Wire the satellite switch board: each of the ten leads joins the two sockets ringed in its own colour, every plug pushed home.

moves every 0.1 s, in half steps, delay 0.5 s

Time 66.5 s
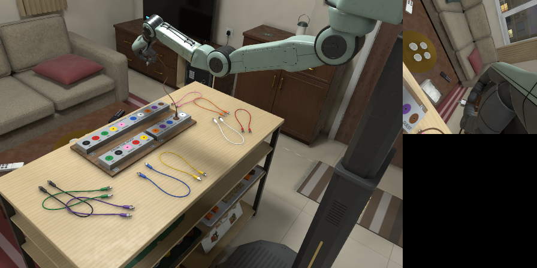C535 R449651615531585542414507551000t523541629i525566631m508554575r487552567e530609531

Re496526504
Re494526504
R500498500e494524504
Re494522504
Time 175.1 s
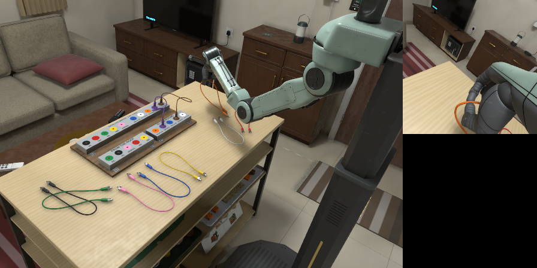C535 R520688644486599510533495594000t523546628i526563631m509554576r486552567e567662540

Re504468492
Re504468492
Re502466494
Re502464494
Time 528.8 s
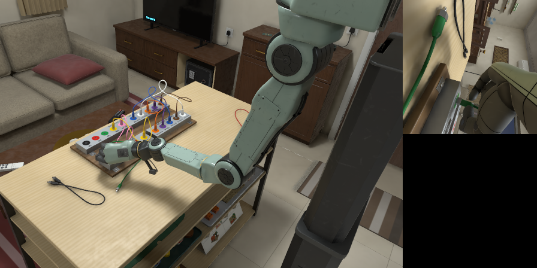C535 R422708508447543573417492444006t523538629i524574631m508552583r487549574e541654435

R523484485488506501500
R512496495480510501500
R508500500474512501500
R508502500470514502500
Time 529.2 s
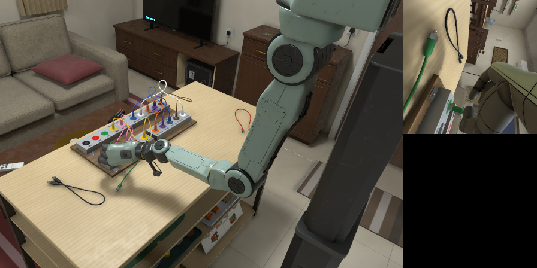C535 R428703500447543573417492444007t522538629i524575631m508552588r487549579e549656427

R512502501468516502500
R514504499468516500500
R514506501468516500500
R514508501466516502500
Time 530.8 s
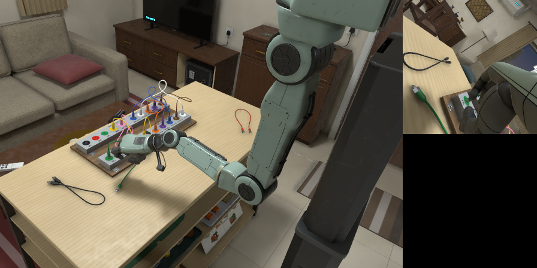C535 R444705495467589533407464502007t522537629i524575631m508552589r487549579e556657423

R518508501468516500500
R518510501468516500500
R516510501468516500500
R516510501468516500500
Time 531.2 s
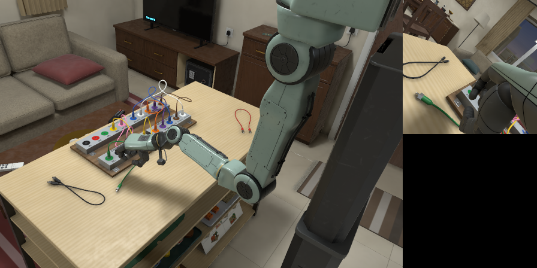C535 R447707494468594513408466522007t522537629i524575631m508552589r487549579e555657424

R516508501468514502500
R518510501468514502500
R518510499468516500500
R516510499470516500500
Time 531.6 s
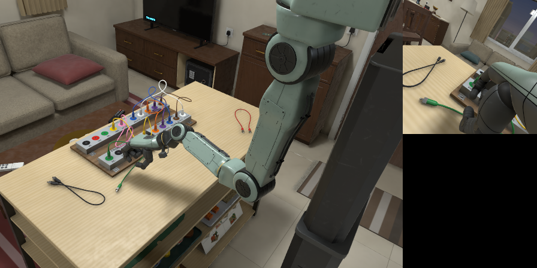C535 R451709493468594493412474540007t522537629i524575631m508552589r487549579e554656425

R514508501476512501500
R510504501482508499500
R504502500490504499500
hold
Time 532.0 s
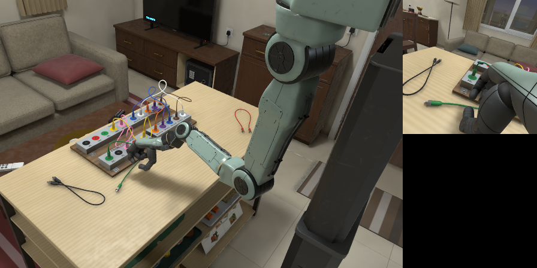C535 R455711493465590473418485556007t522537629i524575631m508552589r487549579e554656427

R500500500
hold
R498502498500498500500
R485510487500492500500
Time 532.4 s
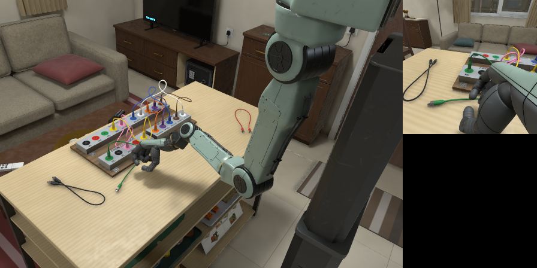C535 R458713492461583460424496565007t522537629i524575631m508552589r487549579e553656428

R469518476500484500500
R458524468500478500500
R454526461500476500500
R454526461502476500500
R454526461500476500500
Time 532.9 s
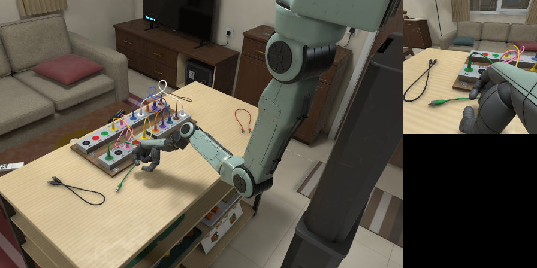C535 R458713492462583459424497565007t522537629i524575631m508552589r487549579e553656429

R460524466500478500500
R469520474500480500500
R479520483500488500500
R488520491
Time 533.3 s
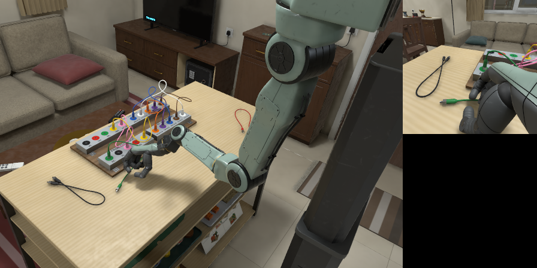C535 R450718485468583454415497553007t522537629i524575631m508552589r487549579e548655434

R496520494
R498520496
Ri500500499
R500512498t499501500i500497499r500500501
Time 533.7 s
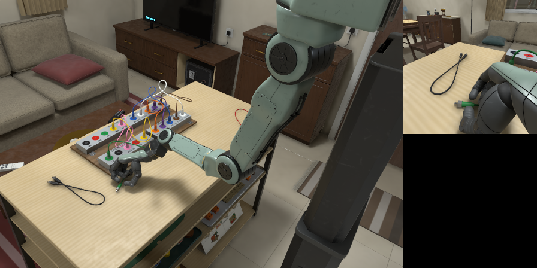C535 R441723477477583449407497537007t522537629i524575631m508552589r487549579e540653440

Rt499504501i500495500
R500512498t499504500
Ri501495500
Rt499502501i501495500
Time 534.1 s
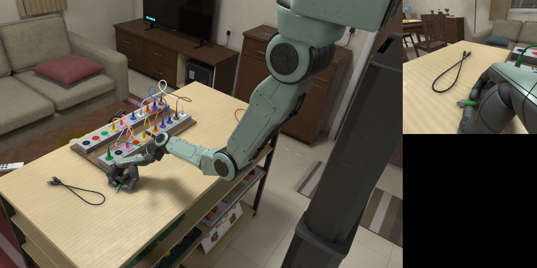C535 R439727476477583449407497536007t523537629i524575631m508552589r487548579e538652441

Rt498499501i500499500
Rt499502499i501496498m500500499r500500499
Rt499507497i501491495m500500496r500500497
Rt500511496i502488494r500500496
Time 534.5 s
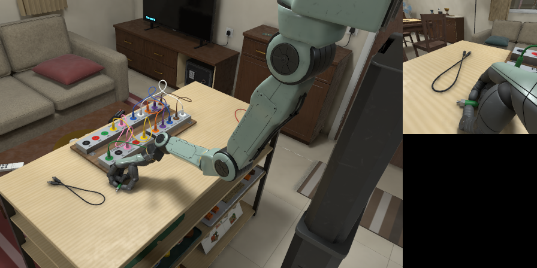C535 R440727476478583450407497536003t524540628i524571631m508552589r487548579e538652441

R502504496t500511496m500500496
R502494496m500500496r500500497
R500486498t500511495i502490495m500500496r500500497
R500476500t500510496i502491496m500500496r500501497
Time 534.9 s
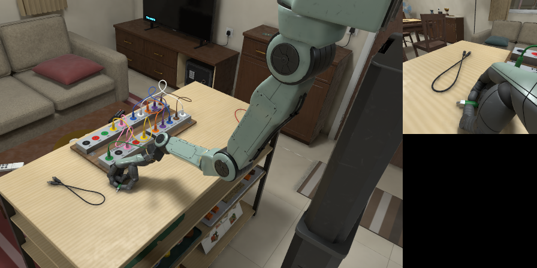C535 R439727476477583450407496536001t524541628i525569631m508552589r487548579e538652441

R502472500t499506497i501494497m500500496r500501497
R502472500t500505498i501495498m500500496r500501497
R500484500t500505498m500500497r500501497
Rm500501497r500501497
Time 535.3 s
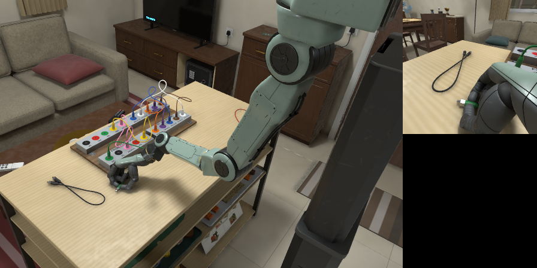C535 R439727476478583449407497536000t524542629i525566630m508552584r486548575e539652441

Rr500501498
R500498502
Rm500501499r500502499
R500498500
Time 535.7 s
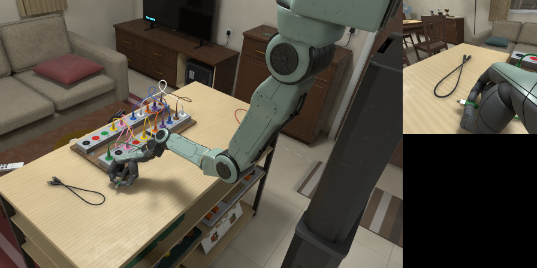C535 R440721476478583449407497536000t523542629i525566631m508553579r486549571e540653439

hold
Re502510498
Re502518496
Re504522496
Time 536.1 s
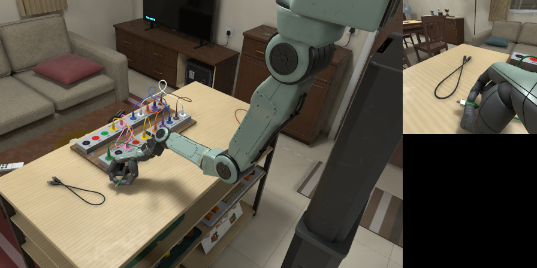C535 R440721476478583449407497536000t523542629i525566631m508554576r486550568e540653439

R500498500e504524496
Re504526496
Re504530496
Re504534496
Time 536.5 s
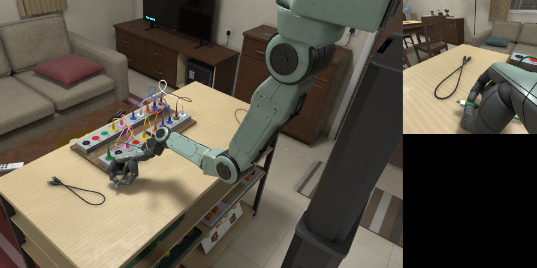C535 R439720476478583449407497536000t523542629i525566631m508554575r486552567e540654439

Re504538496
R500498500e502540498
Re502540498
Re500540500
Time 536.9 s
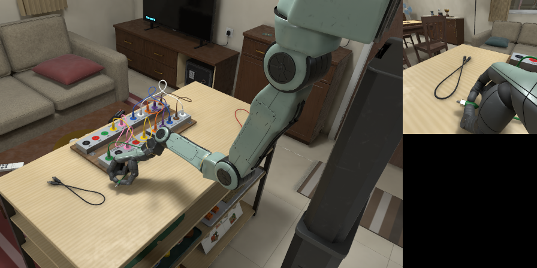C535 R439720476478583449407497536000t523542629i525566631m508554575r486552567e541659438

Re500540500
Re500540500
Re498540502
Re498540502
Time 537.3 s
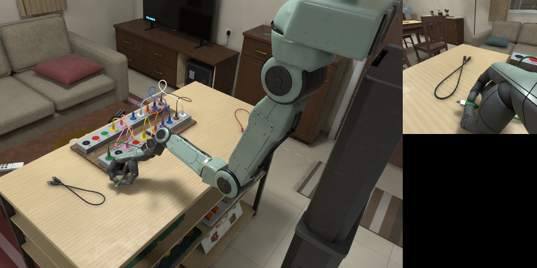C535 R440720476478583449407497536000t523542629i525566631m508554575r486552567e542667437

Re496540504
Re496540504
Re496540504
Re496540506
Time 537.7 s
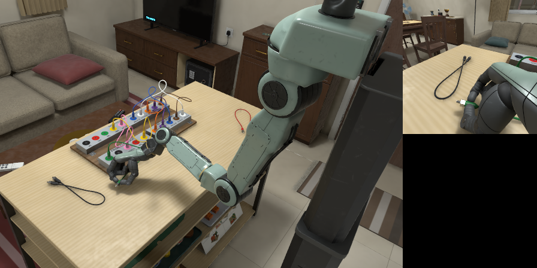C535 R440720476478583449407497536000t523542629i525566631m508554575r486552567e542676437

Re494540506
Re494540508
Re494540508
Re494536508
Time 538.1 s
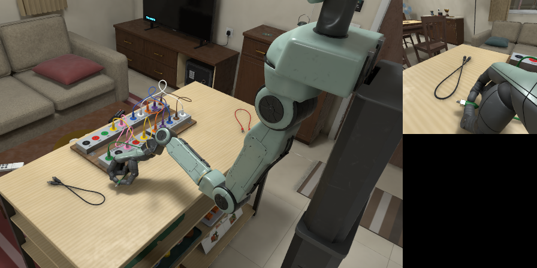C535 R440720476478583449407497536000t523542629i525566631m508554575r486552567e542685437

R500502500e494530508
Re494524506
Re494520506
Re496516504
